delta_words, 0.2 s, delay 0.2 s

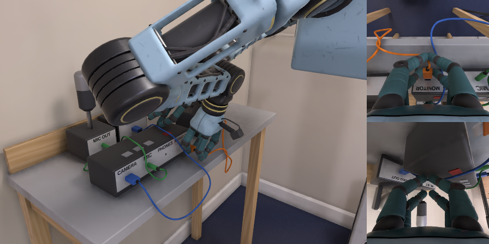R -72 315 749, -69 70 -15, 22 1 -98, 2, tips 18 -9 131, 19 9 131, -19 9 131, -19 -9 131. L 37 379 675, -24 95 19, -62 0 -78, 0, tips 19 5 131, 19 -5 131, -19 -15 131, -19 15 130. Base. Camera 417, 0 40 92, 100 0 0

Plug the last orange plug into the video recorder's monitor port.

R right 1 down 8 away 1 tipright 1 open 7t502499500i500506503m500500500r500500500 L left 14 away 11 tipaway 0 open 1t500472481i500538467m500540472r500462475 B500500500
